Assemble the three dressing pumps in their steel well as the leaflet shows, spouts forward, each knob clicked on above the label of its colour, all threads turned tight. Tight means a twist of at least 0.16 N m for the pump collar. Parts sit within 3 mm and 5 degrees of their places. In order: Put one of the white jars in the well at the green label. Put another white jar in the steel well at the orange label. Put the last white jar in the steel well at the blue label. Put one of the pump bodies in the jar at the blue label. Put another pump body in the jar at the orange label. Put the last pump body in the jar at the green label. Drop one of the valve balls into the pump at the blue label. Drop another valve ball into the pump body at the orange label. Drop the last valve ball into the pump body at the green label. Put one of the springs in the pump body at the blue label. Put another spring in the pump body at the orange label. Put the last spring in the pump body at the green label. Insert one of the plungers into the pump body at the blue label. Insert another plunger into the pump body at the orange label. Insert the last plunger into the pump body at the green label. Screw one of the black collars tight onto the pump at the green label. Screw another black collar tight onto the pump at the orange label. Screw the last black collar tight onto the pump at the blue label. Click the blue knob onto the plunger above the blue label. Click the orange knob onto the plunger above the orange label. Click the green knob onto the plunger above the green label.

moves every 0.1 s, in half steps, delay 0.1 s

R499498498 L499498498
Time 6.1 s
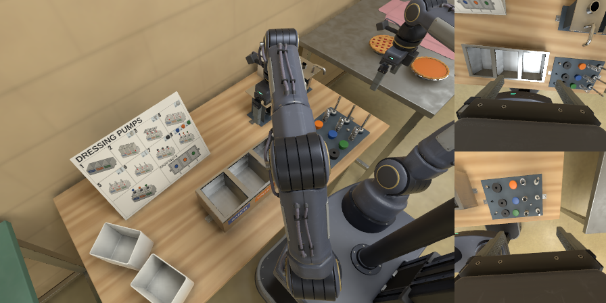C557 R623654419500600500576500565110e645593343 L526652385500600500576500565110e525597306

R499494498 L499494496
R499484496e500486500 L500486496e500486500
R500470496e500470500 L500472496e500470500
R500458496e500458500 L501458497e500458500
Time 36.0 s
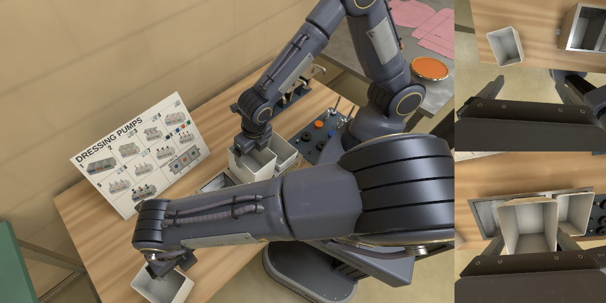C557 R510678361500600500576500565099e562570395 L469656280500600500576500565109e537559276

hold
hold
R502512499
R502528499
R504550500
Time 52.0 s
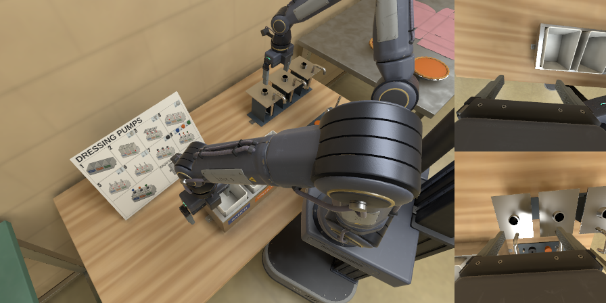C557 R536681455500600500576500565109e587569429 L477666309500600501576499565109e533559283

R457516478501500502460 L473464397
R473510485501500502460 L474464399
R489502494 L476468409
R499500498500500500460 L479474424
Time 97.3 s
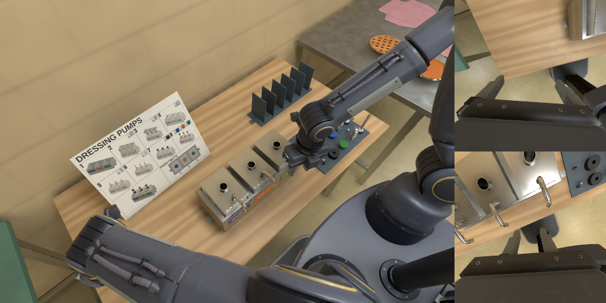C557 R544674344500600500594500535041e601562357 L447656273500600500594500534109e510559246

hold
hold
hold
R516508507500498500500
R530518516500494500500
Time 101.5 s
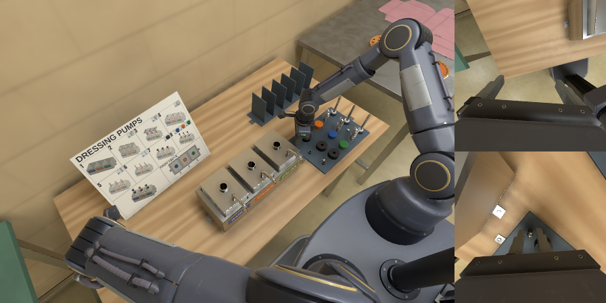C557 R562725409500600500508500600025e607603397 L447656272500600500594500534109e510559246

R502498499500500500474
hold
hold
hold
hold
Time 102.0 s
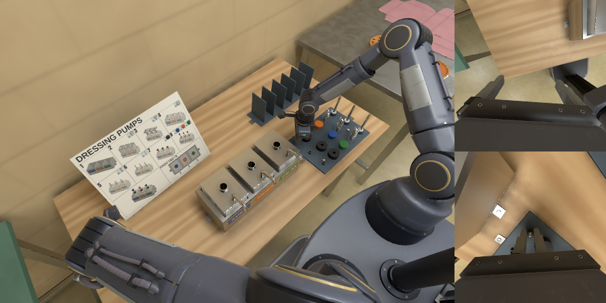C557 R562725409500600500508500600012e607603397 L447656272500600500594500534109e510559246

hold
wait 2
R499480498
R499458496
R489430487500504500500
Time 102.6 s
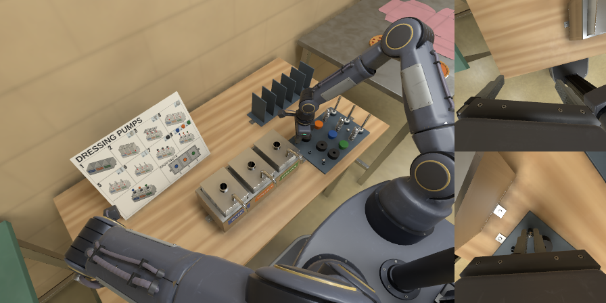C557 R562722409500600500508500600012e608600396 L447656273500600500594500534109e510559246

R476410477500508500500
R460400462500516500500
R448398449500524500500e490442459
R438404440499528498500e480450460
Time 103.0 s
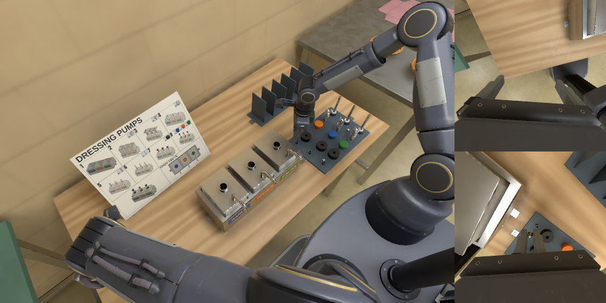C557 R554701402500600500519500598012e608587388 L447656272500600500594500534109e510559246

R432414434499528498500
R423424427500528500500
R418442420500526500500
R409462415498528501500
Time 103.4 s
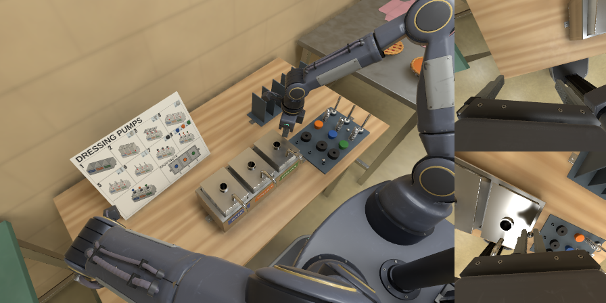C557 R541687389500600500536500593012e603580382 L447656272500600500594500534109e510559246

R409486413498528501500
R408500411500528500500
R408502411501528502500e414518467
R405498410501528502500e417522461
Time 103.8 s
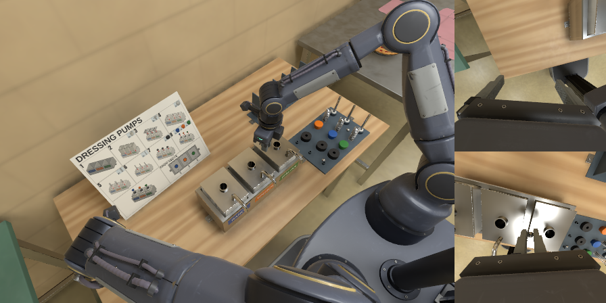C557 R518684369501600500556500583012e582581373 L447656272500600500594500534109e510559246

R406494412501530502500
R406492412500528500500
R409490413498526501500
R421494423499518503500
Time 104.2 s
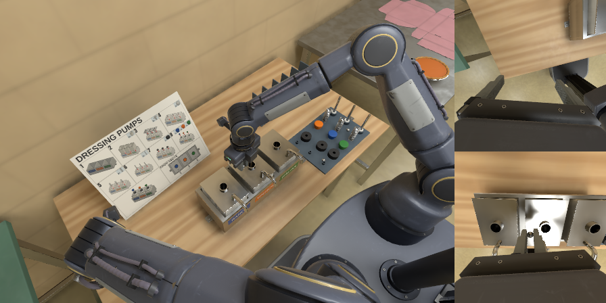C557 R498683351501600500572499570012e565586361 L447656272500600500594500534109e510559246

R434500433501512502500
R452514454501506502500
R473524474
R489526489
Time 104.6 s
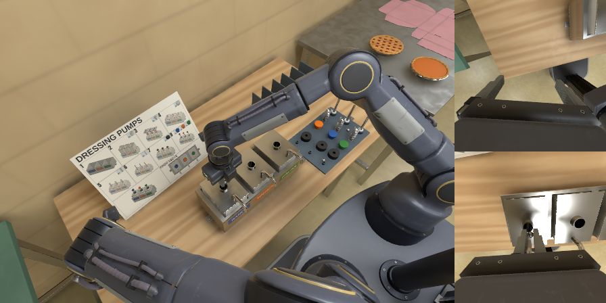C557 R487686340500600500576500565012e556591353 L447656272500600500594500534109e511559246

R499522498
hold
R504504500
hold
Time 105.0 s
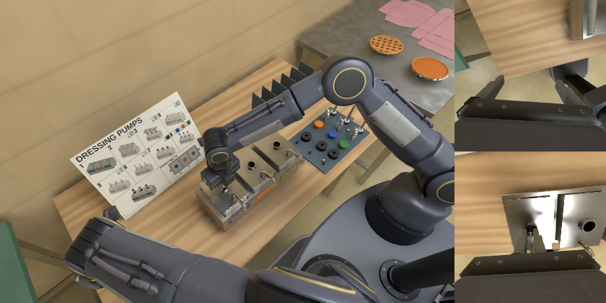C557 R486689340500600500576500565012e555593353 L447656272500600500594500534109e511559246

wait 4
R503496501
hold
R503498501
hold
hold
R504498500500500500520
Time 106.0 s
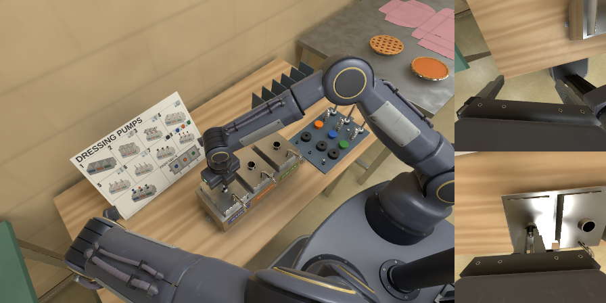C557 R486689340500600500576500565012e555593353 L447656272500600500594500534109e510559246

hold
hold
R502498499
hold
hold
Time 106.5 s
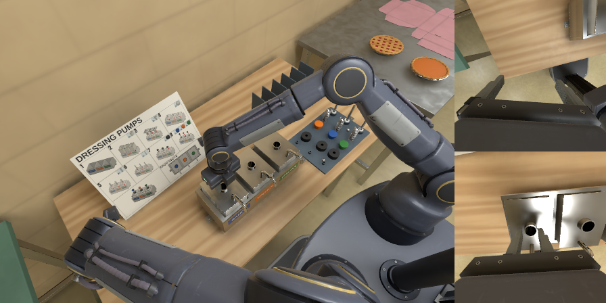C557 R487689340500600500576500565032e555593353 L447656272500600500594500534109e510559246

hold
hold
hold
R505484502500500500494
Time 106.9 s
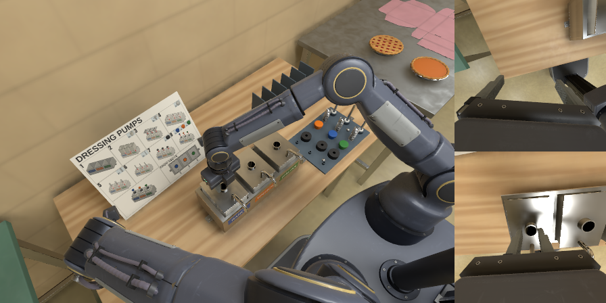C557 R487689340500600500576500565032e555593353 L447656272500600500594500534109e510559246

R512470508
R530464529500496500500e532476526
R554470552500492500500e549470543
R577476573500484500500e568464555
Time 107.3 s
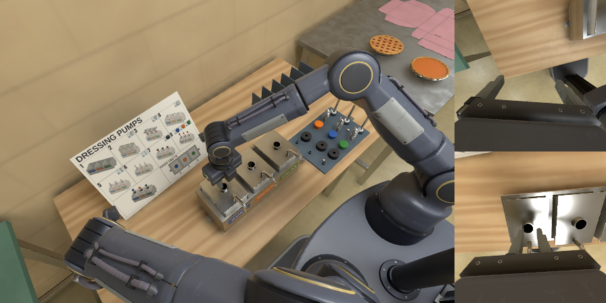C557 R489684342500600500575500566026e558590355 L447656272500600500594500534109e510559246

R594482584500474500500
R600490586500466500500
R604494586500460500500
R604500582500460500500
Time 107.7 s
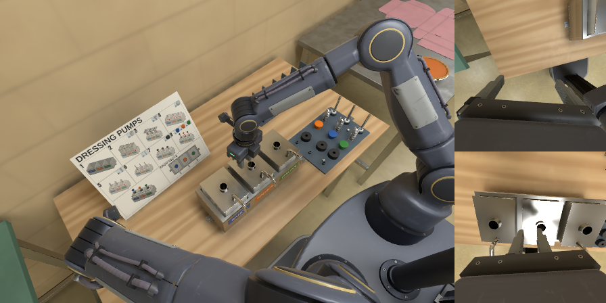C557 R507681359500600500563500578026e574582367 L447656272500600500594500534109e510559246

R606504579500460500500
R607506579499460498500
R609506578501460497500e591494536
R611508577502460499500
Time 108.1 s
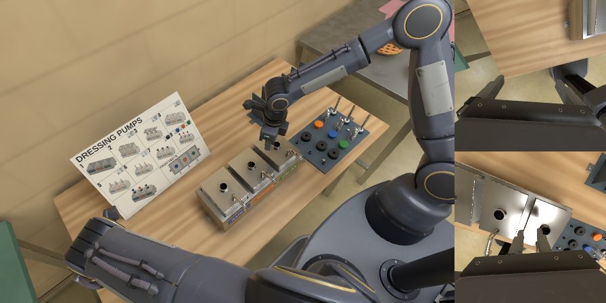C557 R532681378500600500533500594026e599578378 L447656272500600500594499534109e510559246

R610508575500460500500
R612506573500460500500
R613504570500460500500
R617504569502458499500
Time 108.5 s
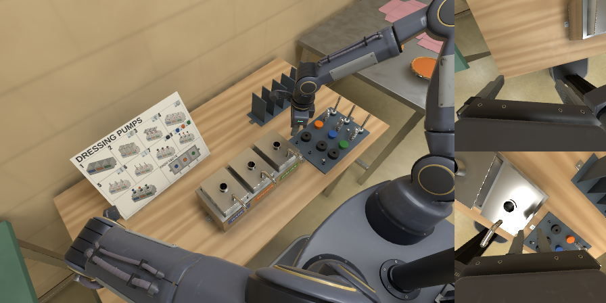C557 R555683394499600500505500600026e618576380 L447656272500600500594500534109e510559246

R615504565502460499500
R619500564500460500500
R622498560499460498500
R623498558501460497500
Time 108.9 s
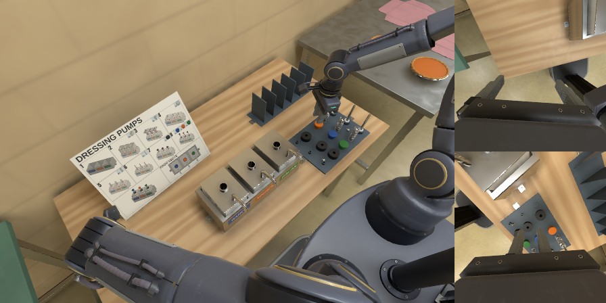C557 R580684408499600500476500597026e634575377 L447656272500600500594500534109e510559246

R619502553502460499500e564506484
R620510550500460500500
R621524546500460500500
R602548536502468499500
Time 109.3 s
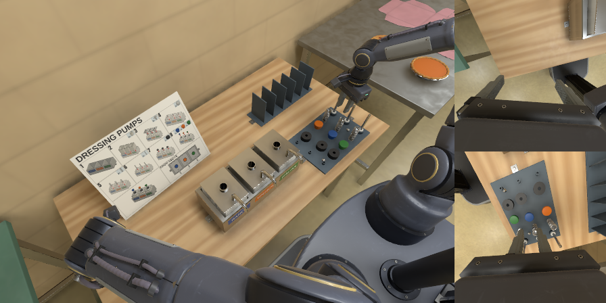C557 R602685418500600500452500588026e644576374 L448656272500600500594500534109e510559246

R584572528502474499500
R554594518500482500500
R529602508500490500500
R511596500
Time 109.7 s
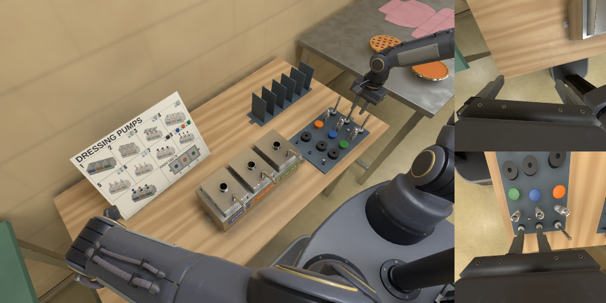C557 R620702424500600499436500577026e652588382 L448656273500600500594500534109e510559246

R502574499
R499554498502500499500
R499534498
R499516498
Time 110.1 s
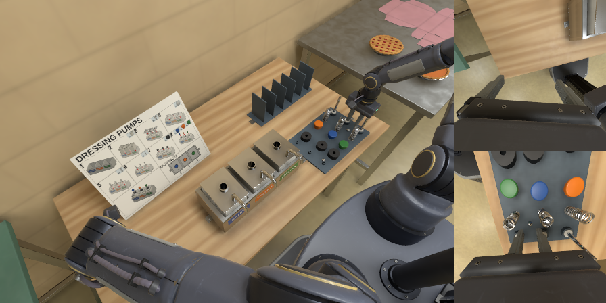C557 R621717424500600499435500576026e651596388 L448656273500600500594500534109e510559246

hold
hold
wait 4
R499498496
hold
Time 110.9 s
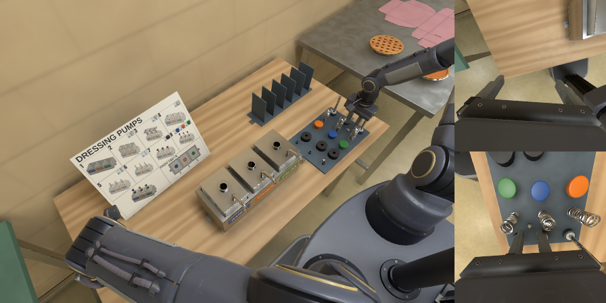C557 R620718424500600500435500576026e651596388 L448656273500600500594500534109e510559246

hold
hold
R501512497
R500526496
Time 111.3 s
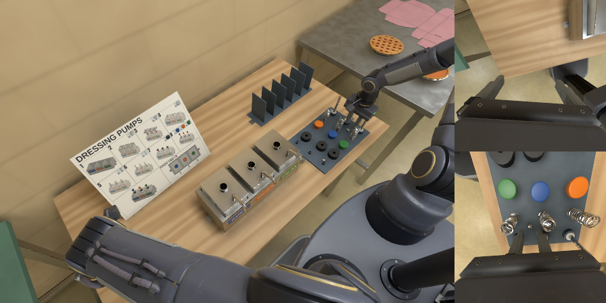C557 R620718424500600500435500576026e650597388 L448656273500600500594500534109e510559246

R500538496
R501540497
R502534499e501530515
R501522497
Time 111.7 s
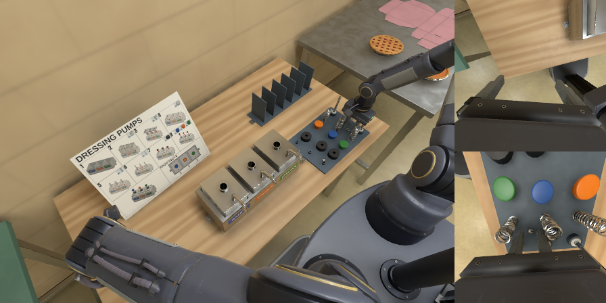C557 R620726423500600500435500576026e650603392 L448656273500600500594500534109e510559246

R501510497
hold
R500498500
R500498500500500500474
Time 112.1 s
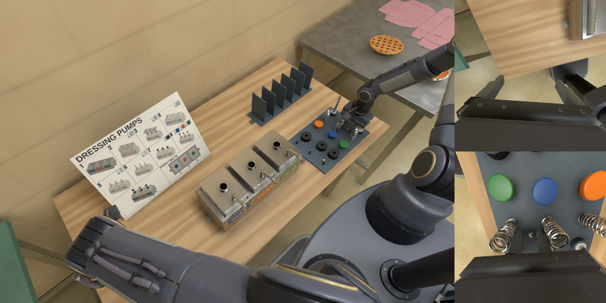C557 R620729423500600500435500576026e650604392 L448656273500600500594500534109e510559246

hold
hold
hold
hold
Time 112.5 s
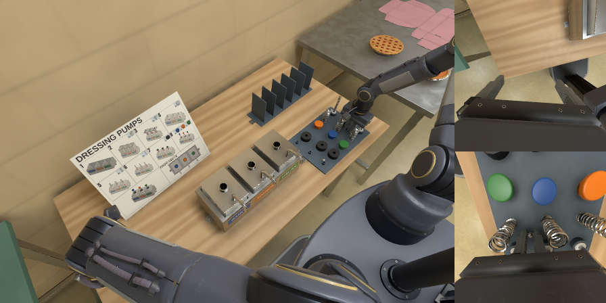C557 R620729423500600500435500576012e650604392 L448656273500600500594500534109e510559246

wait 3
R501478497
R501454497
R502420499
R499398496500500500500
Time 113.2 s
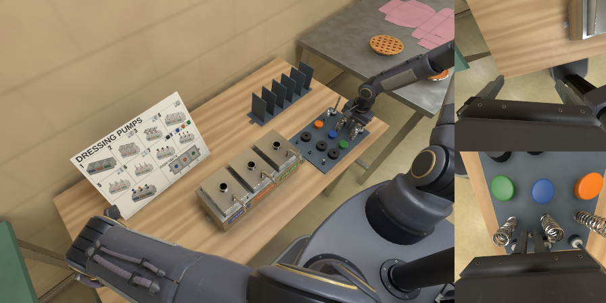C557 R620722423500600500435500576012e651598389 L448656273500600500594500534109e510559246

R491386493500504500500
R478390483500510500500
R450404466500522500500
R424420448498534501500
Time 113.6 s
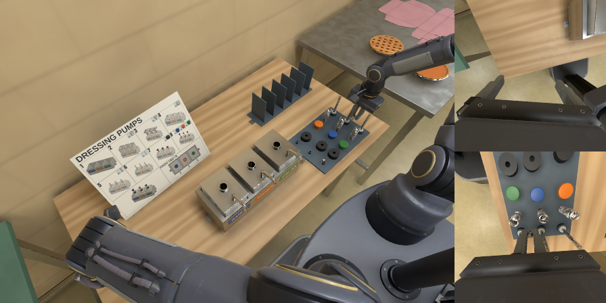C557 R617700421500600501439500579012e649582378 L448656273500600500594500534109e510559246

R403440437498544501500
R396460431498550501500e454470486
R389474429500550500500e450482498
R388480432500550500500
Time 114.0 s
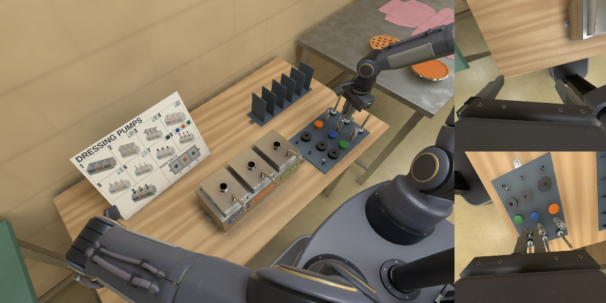C557 R597688408500600500468500595012e639574374 L447656273500600500594500534109e510559246

R382484434500552500500
R380486439498552501500
R377488442498554501500
R378488444501554502500
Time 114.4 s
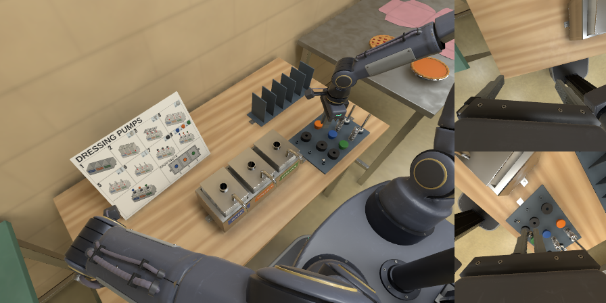C557 R572685396501600500503500600012e623573377 L447656273500600500594500534109e510559246

R380488439501554502500
R385488435500554500500
R383488431498554501500e407512493
R387490430501552502500e407514487
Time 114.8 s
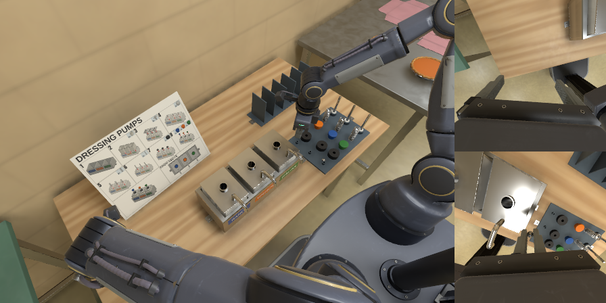C557 R546683383501600500542499591012e604575376 L447656272500600500594500534109e510559246

R391494428501550502500
R392496426501548502500
R399502432498536501500
R416508442498524501500
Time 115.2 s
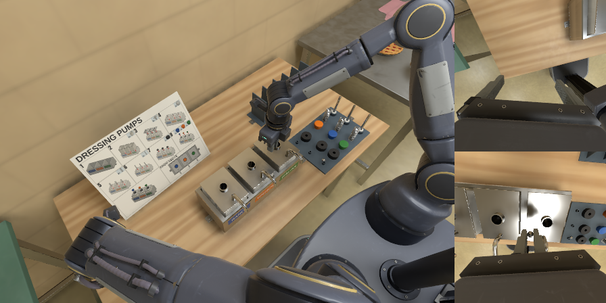C557 R523682368501600500570499571012e584578370 L447656272500600500594500534109e510559246

R436518456501514502500
R464526473
R485528489
R497524497
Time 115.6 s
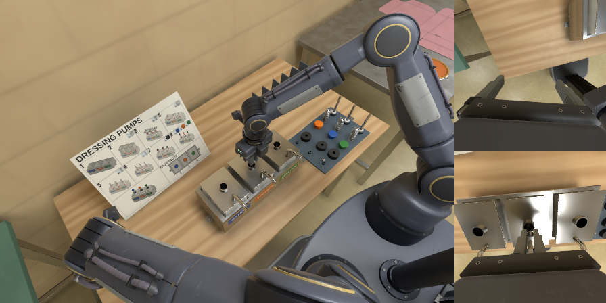C557 R511686360501600501576499565012e575582367 L447656272500600500594500534109e510559246

R502512499
R504504499
hold
hold
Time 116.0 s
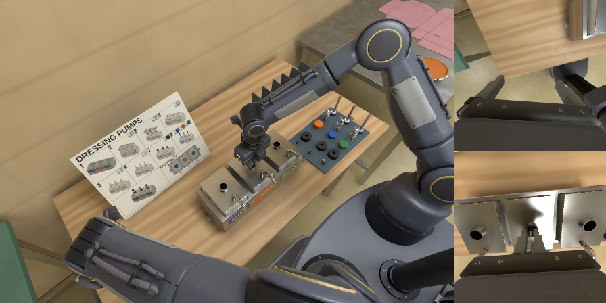C557 R510689360500600500576500565012e573583367 L447656272500600500594500534109e510559246

hold
R503498501
R505498502
hold
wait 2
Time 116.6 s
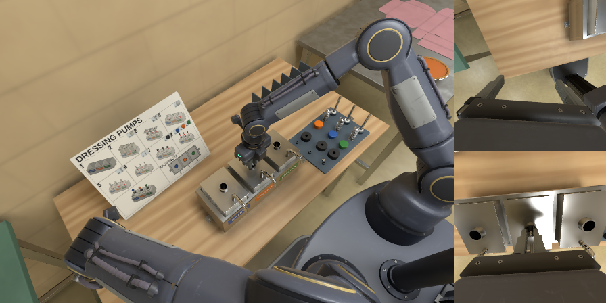C557 R511689360500600500576500565012e573583367 L447656272500600500594500534109e510559246

R502498499500500500520
hold
hold
hold
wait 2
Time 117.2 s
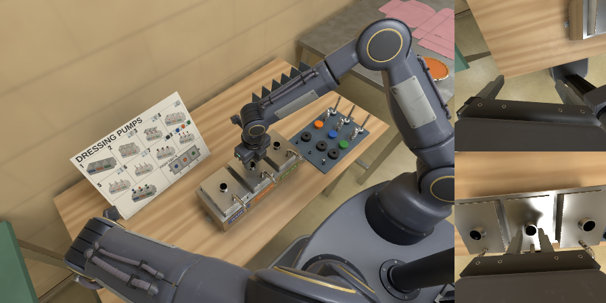C557 R510689360500600500576499565032e573583367 L447656272500600500594500534109e510559246

hold
hold
hold
hold
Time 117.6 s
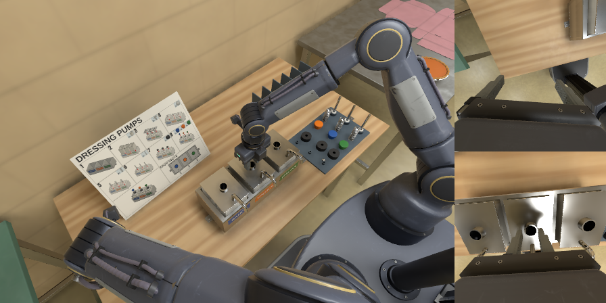C557 R510689360500600500576499565032e573583367 L447656272500600500594500534109e510559246

hold
R505488502500500500494
R510478505
R527478515500504500500
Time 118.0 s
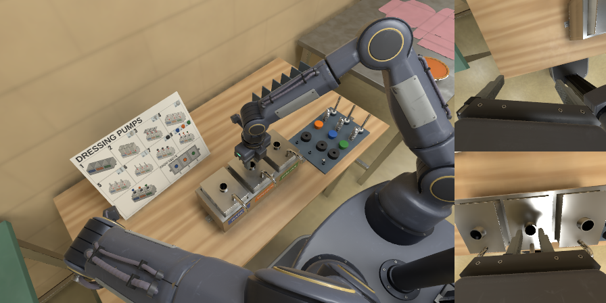C557 R511687361500600500576499565032e574582367 L447656272500600500594500534109e510559246

R550488530500510500500e541482516
R576498548504520500500e554476518
R593504556506530500500
R603504561508536499500
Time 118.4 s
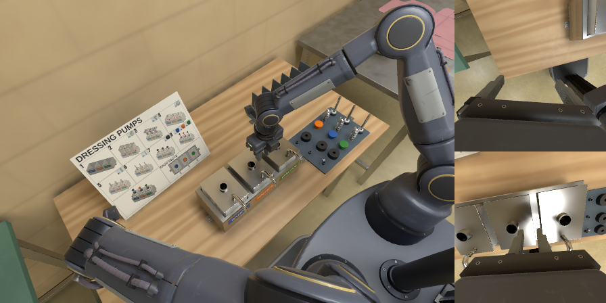C557 R525686369500600503584498554026e585577370 L447656272500600500594500534109e510559246

R607504560509540501500
R614506557511540500500
R613510549511540500500
R614524540509542501500
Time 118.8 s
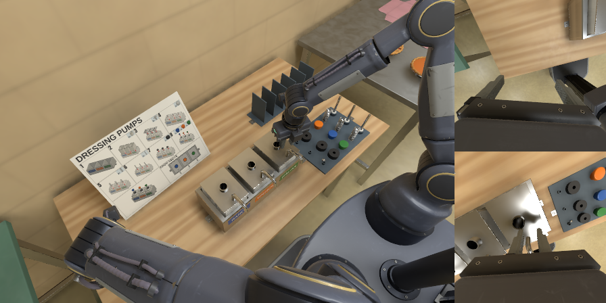C557 R548688381502600510596495528026e597570368 L447656272500600500594500534109e510559246

R610542530510542503500
R605560517510540505500e493502498
R593568509510538505500e463510497
R574562502510530503500e439516491
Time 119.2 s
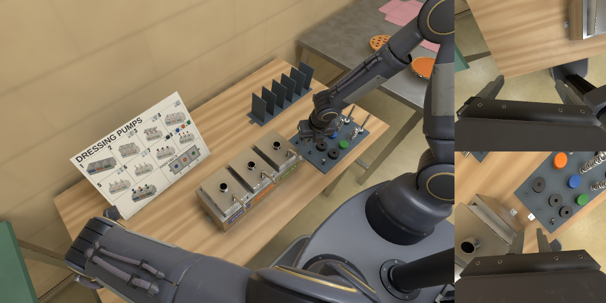C557 R570700386503599516600498498026e597569367 L447656272500600500594500534109e510559246

R551548500507522502500e429520482
R542544499505518502500e409526471
R541544495503516501500e365542439
R542542492503514501500e336570413
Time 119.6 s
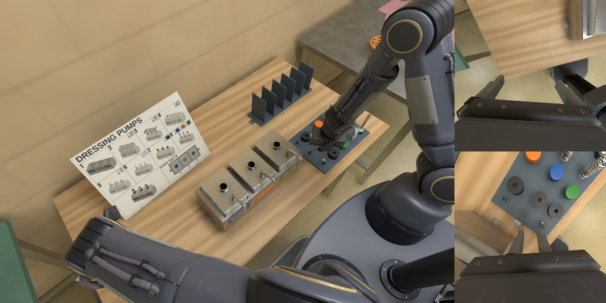C557 R579710385504598519599499484026e577575360 L447656273500600500594500534109e510559246

R540540498503510501500e353588424
R532532505505506502500
R523524504
R513512501
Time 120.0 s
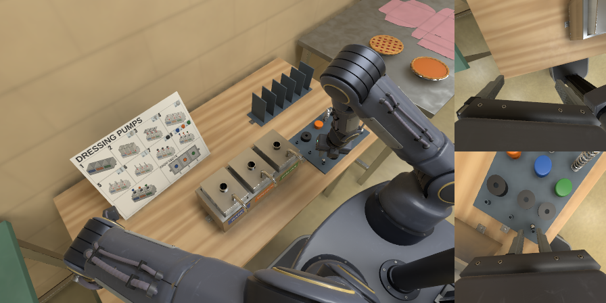C557 R585717385504598520598500479026e555591350 L447656272500600500594500534109e510559246

hold
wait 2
R502500499
hold
R501502497
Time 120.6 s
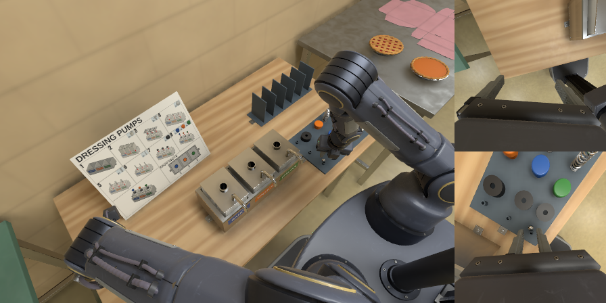C557 R586718385504598520598500479026e554592350 L447656272500600500594500534109e510559246

hold
hold
hold
R501482497
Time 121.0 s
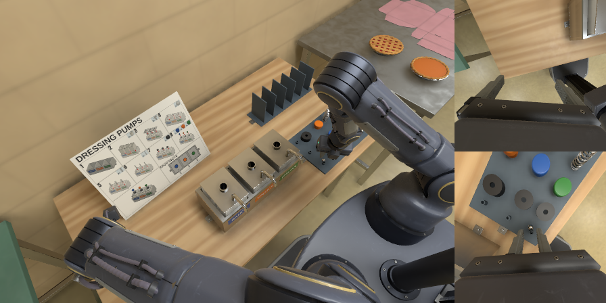C557 R586718385504598520598500479026e554592350 L447656272500600500594500534109e510559246

R502464493
R500454489e548436492
R500454489e559434497
R500454489e583426511
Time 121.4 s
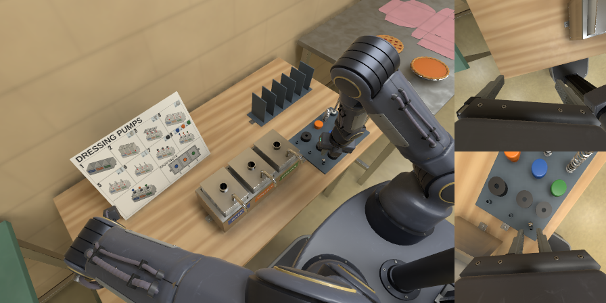C557 R586711383504598520598500479026e560584349 L447656272500600500594500534109e510559246

R502456489e633420550
R502454493e681428576
R503448497
R500446504
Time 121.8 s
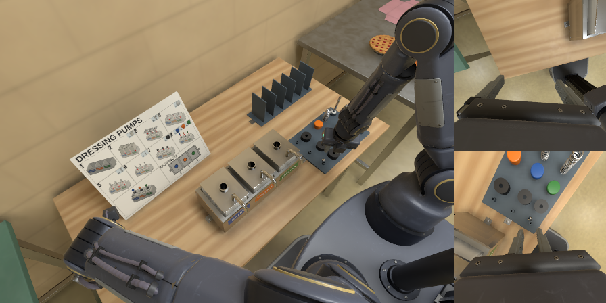C557 R585699382504598521598501479026e595565359 L448656273500600500594500534109e510559246

R500448496
R500434496
R502414499
R502398499
